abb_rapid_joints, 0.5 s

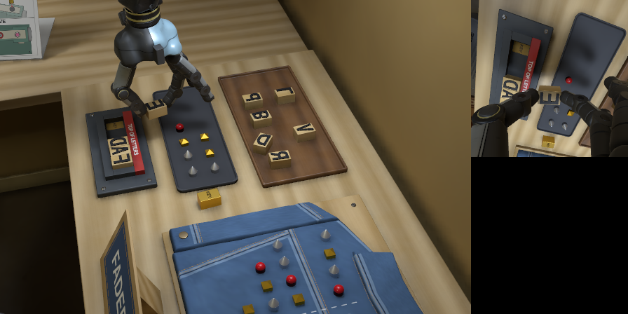R joints -33 30 5 123 -5 26 11, 488 326 71, 1 1 -100, 86 51 1, 32, tips 0 -29 176, 30 96 176, 0 27 178, -30 99 175. Torso joints 495. Camera 709 -760 873, -5 76 -65, 100 4 -2
MoveAbsJ [-33.2,30.4,4.8,122.9,-5.2,26.5,11.3], vmax, fine, tool0;
g_MoveTo 32.4;
Set_thumb [0.0,-29.1,175.7];
Set_index [30.3,95.5,175.8];
Set_middle [0.0,26.6,178.0];
Set_ring [-30.3,98.6,175.1];
Set_torso [494.8];

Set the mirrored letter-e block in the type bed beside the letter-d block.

MoveAbsJ [-40.6,29.8,1.0,132.6,-1.3,17.8,25.3], vmax, fine, tool0;
g_MoveTo 17.8;
Set_thumb [0.0,-17.6,172.6];
Set_index [30.3,94.9,176.0];
Set_middle [0.0,8.6,172.6];
Set_ring [-30.3,98.2,175.3];
